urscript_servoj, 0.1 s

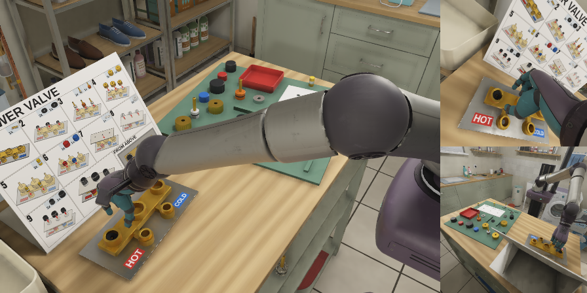R joints -64 63 -45 76 40 23 19, 608 377 933, 0 8 -100, 100 0 0, 25, tips 15 19 124, 15 76 126, 6 43 74, -10 40 66, -22 39 59. Torso joints 742. Base. Camera 115 682 1577, 45 -62 -64, -81 -59 0
servoj([-1.1210, 1.1077, -0.7939, 1.3246, 0.7016, 0.3998, 0.3252])
rq_move(187)
set_thumb([0.015, 0.019, 0.124])
set_index([0.015, 0.076, 0.126])
set_middle([0.006, 0.043, 0.074])
set_ring([-0.010, 0.040, 0.066])
set_little([-0.022, 0.039, 0.059])
set_torso([0.742])
set_base([0.000, 0.000, 0.0000])

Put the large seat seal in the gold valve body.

servoj([-1.0080, 0.9957, -0.6853, 1.4692, 0.6946, 0.2875, 0.1578])
rq_move(186)
set_index([0.015, 0.075, 0.126])
set_little([-0.021, 0.039, 0.059])
